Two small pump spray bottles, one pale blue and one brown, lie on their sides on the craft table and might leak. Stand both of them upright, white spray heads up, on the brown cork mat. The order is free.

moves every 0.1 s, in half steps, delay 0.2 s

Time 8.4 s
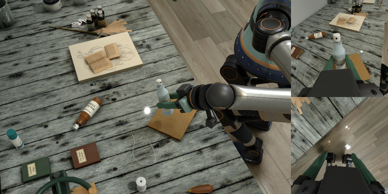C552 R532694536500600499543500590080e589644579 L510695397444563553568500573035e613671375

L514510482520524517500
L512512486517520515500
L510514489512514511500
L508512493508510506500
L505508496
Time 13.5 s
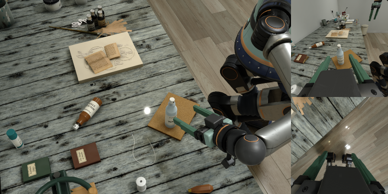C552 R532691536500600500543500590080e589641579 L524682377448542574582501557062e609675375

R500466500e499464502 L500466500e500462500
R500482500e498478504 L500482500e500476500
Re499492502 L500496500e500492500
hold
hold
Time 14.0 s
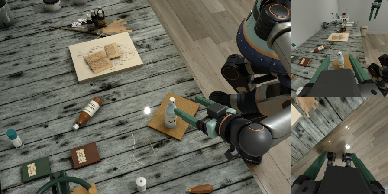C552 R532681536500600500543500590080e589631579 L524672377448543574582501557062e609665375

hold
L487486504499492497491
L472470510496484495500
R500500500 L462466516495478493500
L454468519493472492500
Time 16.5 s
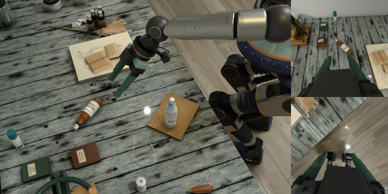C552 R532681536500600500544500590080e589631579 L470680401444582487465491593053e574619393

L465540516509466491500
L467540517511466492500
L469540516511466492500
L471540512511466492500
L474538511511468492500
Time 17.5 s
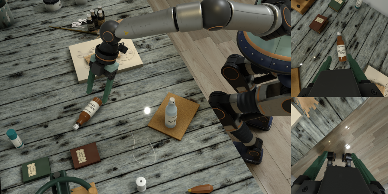C552 R532681536500600500543500590080e589631579 L455701408471593477416487553053e542628416

hold
L492524498
L484548496
L479552496
L483542498
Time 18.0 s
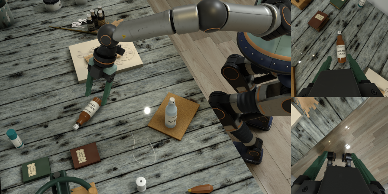C552 R532681536500600500544500590080e589631579 L453707408472593477415486550053e538632418

L488532496
L493524496
L496512498
L498502499499500502500
L500500500
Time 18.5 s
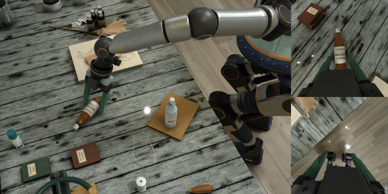C552 R532681536500600500543500590080e589631579 L450715407472593477415486550053e535638419

hold
L499500502500500500478
hold
L500500500
hold
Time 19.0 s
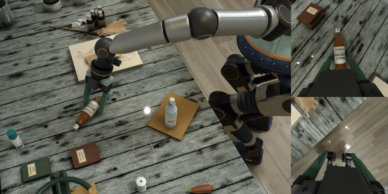C552 R532681536500600500544500590080e589631579 L450715407471593477415486550042e535638419

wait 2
L500496500500500500495
L508482502
L517464506500498500500e514466498
L534454513499490497500
L551454519498482495500e527450496
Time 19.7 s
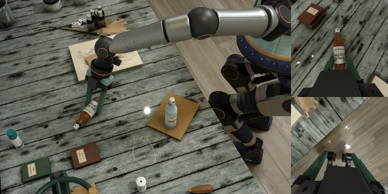C552 R532681536500600500544500590080e589631579 L451712407471593477415486550035e537634419

L574464522497474492500e534454482
L589476528496470491500e536462478
L594494531497468489500e532474478
L593510533497468489500e523480487
L582524529498472490500e513488493
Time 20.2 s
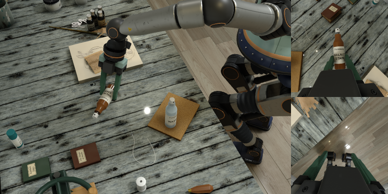C552 R532681536500600500544500590080e589631579 L467703413481594471406491534035e544624416

L562532523499478493500e504506488
L544534516501484494500e497514487
L528532510500490496500
L517524506
L512520504
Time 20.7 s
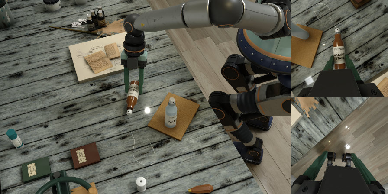C552 R532681536500600500543500590080e589631579 L487710419496594466401499511035e547623412

L508516502
L504512502
hold
hold
hold
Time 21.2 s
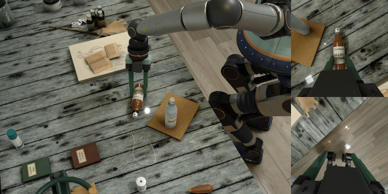C552 R532681536500600500543500590080e589631579 L489715420496594466400500510035e546624412

L500500500500500500513
hold
hold
hold
L500500500505500498500
L501500498514500498500
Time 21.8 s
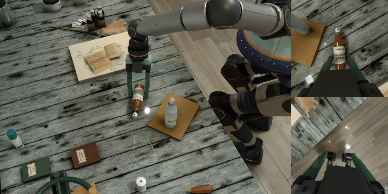C552 R532681536500600500544500590080e589631579 L489715420496594466400500510048e546624413

L500500496522500498500
L500498496528500499500
L499498497533500497500
L499500497534500495500
L502500496536500496500
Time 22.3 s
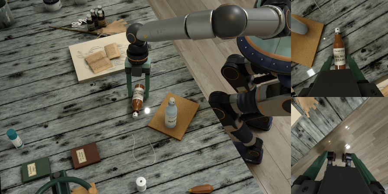C552 R532681536500600500544500590080e589631579 L489715420498599484400500510048e551630402

L502500496536500496500
L500502496536500496500
L500502496533500497500
L500504496536500496500
L499504497536500496500
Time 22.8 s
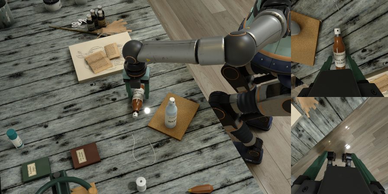C552 R532681536500600499543500590080e589631579 L489714419502599515401500510048e555640392

L502506496534500495500
L502504496533500497500
L500504496530500498500
L500504496524500497500
L499502497514498498500
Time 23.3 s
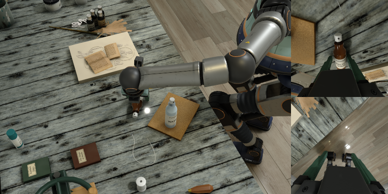C552 R532681536500600500543500590080e589631579 L489715417505587549401500511048e556651389

L500500500507500499500
L500500500
hold
hold
L500500500498498499483
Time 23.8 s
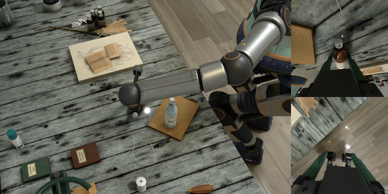C552 R532681536500600500544500590080e589631579 L489716417506582558401500511048e555652389

hold
L500500500500500500500
hold
hold
hold
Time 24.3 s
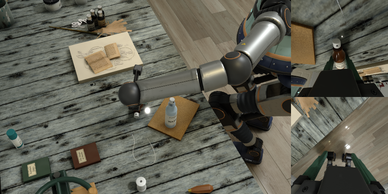C552 R532681536500600500543500590080e589631579 L489716417506582557401500510035e555652389

L500490500500500500495
L502470501
L504444500495500502500
L508424497486500502500
L513412496477500501500
L520408492470500502500
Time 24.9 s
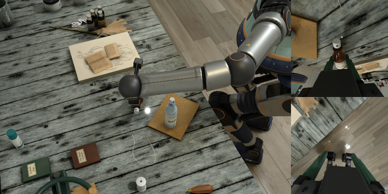C552 R532681536500600500543500590080e589631579 L490707417505584554401500510035e557651388

L523412490467502503500e521452499
L526426489465502502500e520442506
L528440490462500503500
L530450491462500503500
L531458489464500504500
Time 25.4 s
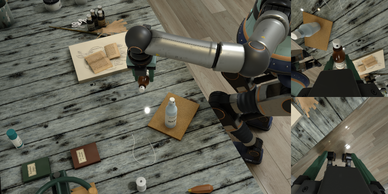C552 R532681536500600500543500590080e589631579 L496685414503596526401500511035e563641387

L531468489464500504500
L531476487462502503500
L531482487462502503500
L531490489465500502500
L531496487462500503500
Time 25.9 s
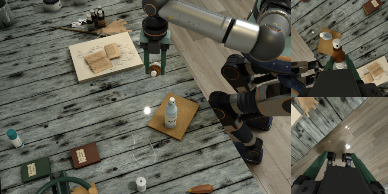C552 R532681536500600500543500590080e589631579 L505676410499599487401500511035e570628389

L531500487462500503500
L531506489464500504500
L532512490464500504500
L532518490463502501500
L531526489463500501500
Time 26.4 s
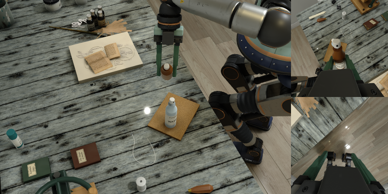C552 R532681536500600500543500590080e589631579 L513676407495590456401500510035e573621392

L531534489464500504500
L530544491464500504500
L527552491467500503500
L523554494471502503500
L518552496478502502500
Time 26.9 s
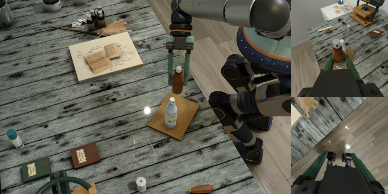C552 R532681536500600500544500590080e589631579 L521686404493569428401501510035e570616398

L511542497488500501500
L507534499496498500500
L504520500
L502508501
hold
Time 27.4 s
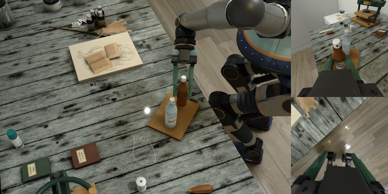C552 R532681536500600500543500590080e589631579 L525698403492558419401501510035e558618405

hold
L500500500
L500502500497500501500
L498506499495500502500
L498508499495500502500
L501508498496500500500
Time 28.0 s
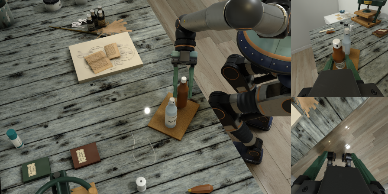C552 R532681536500600500544500590080e589631579 L525699403492557418401500510035e557619405

L501508498496500500500
L500508500495502502500
L500508500
L500508500500500500500
L500508500
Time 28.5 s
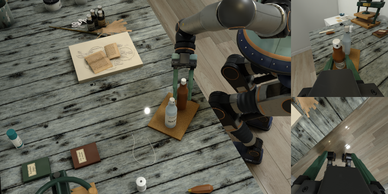C552 R532681536500600500543500590080e589631579 L525702403491553415401500511035e553620408

L500508500
L500508500
L500500500
hold
hold
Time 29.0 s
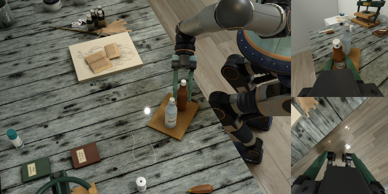C552 R532681536500600500543500590080e589631579 L525703403491553416401500511035e552621408

hold
hold
hold
L500500500500500500519
hold
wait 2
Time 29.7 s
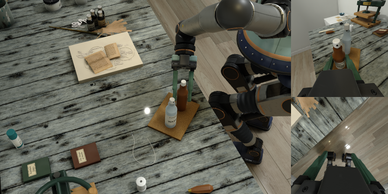C552 R532681536500600500543500590080e589631579 L525703403491553416401500511041e552621408

L501498503500500500508
L501490516
L504478531
L505462547
L506448557
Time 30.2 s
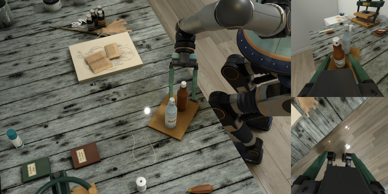C552 R532681536500600500543500590080e589631579 L525701405491553416401500511062e552621408

L506436562
L505428564500498500518
L504436554
L503450542
L501472523
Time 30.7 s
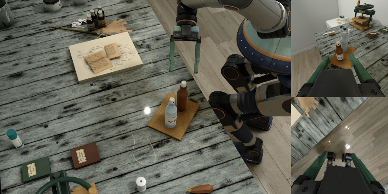C552 R532681536500600500543500590080e589631579 L527685421491553416401500510072e553613417

L501492507
hold
hold
hold
L500500500
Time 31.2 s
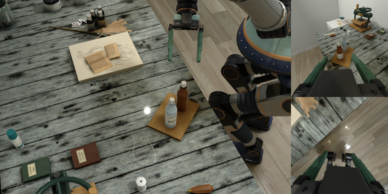C552 R532681536500600500543500590080e589631579 L527680426491553416401500510080e555609421

hold
hold
hold
hold
hold
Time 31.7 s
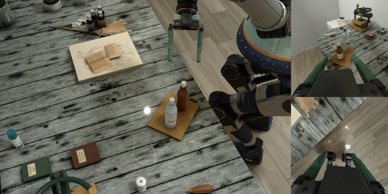C552 R532681536500600500543500590080e589631579 L527680426491553416401500510080e555609421

done
